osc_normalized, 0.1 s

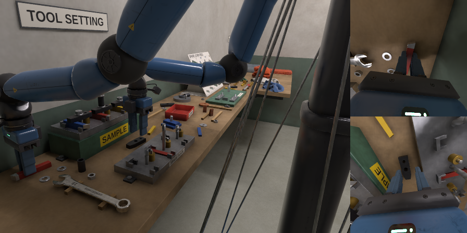R 429 4 57, 0 0 -100, -99 12 0, 36. L 585 308 21, 0 0 -100, 99 -16 0, 15. Base. Camera -16 622 375, 41 -85 -33, -89 -45 3

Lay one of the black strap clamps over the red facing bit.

[0.015, 0.003, -0.040, 0.000, 0.000, 0.000, 0.24, 0.002, 0.000, 0.038, 0.000, 0.000, 0.000, 0.82, 0.000, 0.000, 0.000]
